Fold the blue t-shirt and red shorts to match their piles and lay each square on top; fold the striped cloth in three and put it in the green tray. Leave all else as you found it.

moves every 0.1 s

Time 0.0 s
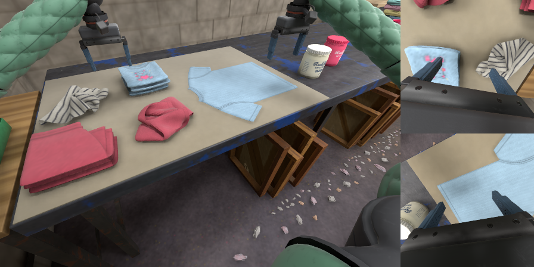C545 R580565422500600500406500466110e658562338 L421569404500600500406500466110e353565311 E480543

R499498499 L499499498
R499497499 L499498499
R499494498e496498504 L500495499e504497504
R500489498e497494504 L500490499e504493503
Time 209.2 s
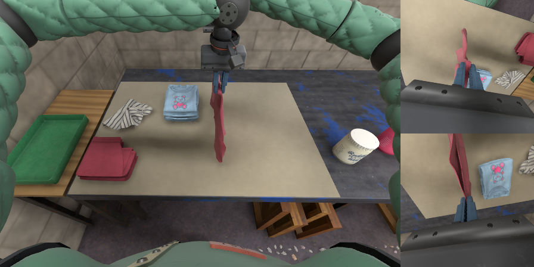C553 R516587413500600500400500501003e624552350 L514587356500600500400500501011e389538356 E500552

hold
hold
hold
hold
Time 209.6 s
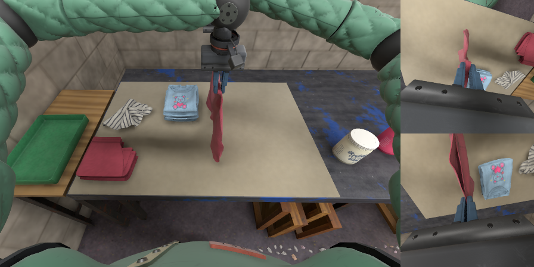C553 R516587413500600500400500501003e624552350 L514587356500600500400500501011e389538356 E500552

hold
hold
hold
hold
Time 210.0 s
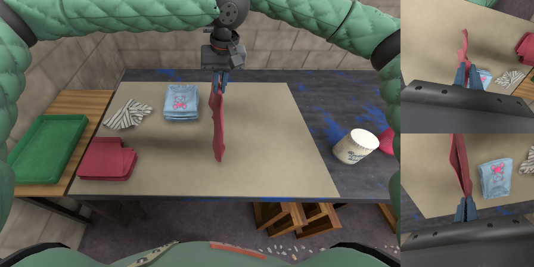C553 R516587413500600500400500501003e624552350 L514587356500600500400500501011e389538356 E500552

hold
hold
hold
hold
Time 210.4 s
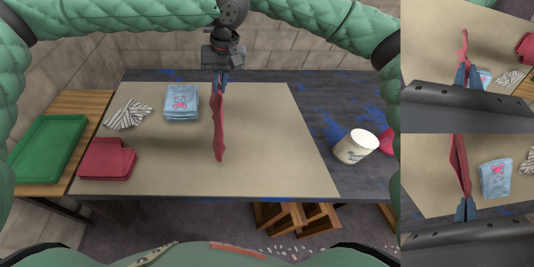C553 R516587413500600500400500501003e624552350 L514587356500600500400500501011e389538356 E500552

hold
hold
hold
hold
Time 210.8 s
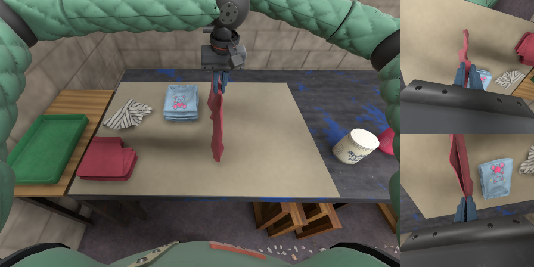C553 R516587413500600500400500501003e624552350 L514587356500600500400500501011e389538356 E500552

hold
hold
hold
hold
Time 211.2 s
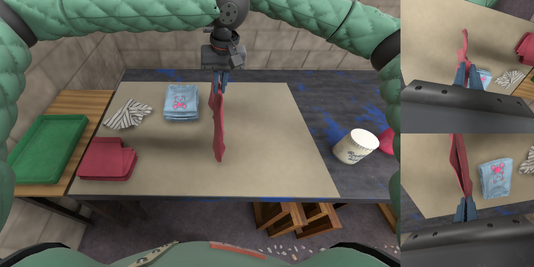C553 R516587413500600500400500501003e624552350 L514587356500600500400500501011e389538356 E500552

hold
hold
R503503498500500501500e500503500 L503503499
R507508498500500502500 L507508498500500501500
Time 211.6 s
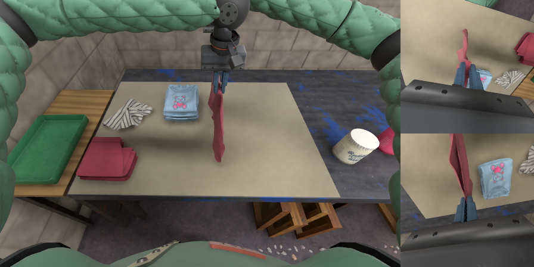C553 R517588413500600500400500501003e625552350 L515588356500600500400500501011e390539356 E500552

R510511498500500503500 L510511498500500503500
R511512499500500503500 L511512499501500503500
R513513499500500503500 L512513499500500503500
R512514499501500503500 L513514498500500503500
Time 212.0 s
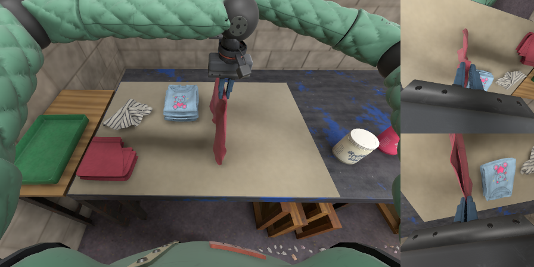C553 R521593413497600500400497501003e630556347 L518593356496600500400496501011e396540359 E500552

R513515499501500503500 L514515499500500503500
R515516498500500503500 L515517499501500503500
R516517498500500503500 L516517499
R516517498500500503500 L516517498500500502500
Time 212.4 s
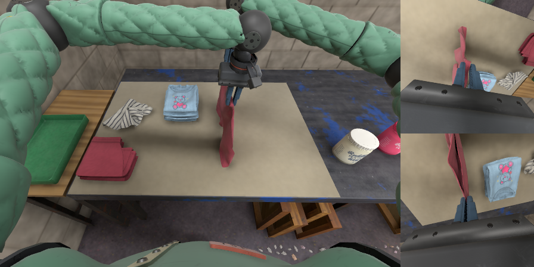C553 R528601413492600500400492501003e636561342 L526601356492600500400491501011e405543361 E500552

R517517499500500503500 L517518498500500502500e523510506
R519519499500500503500 L519519498500500503500e526508506
R520520499e512511490 L520519498
R521521498500500502500 L521522498500500502500
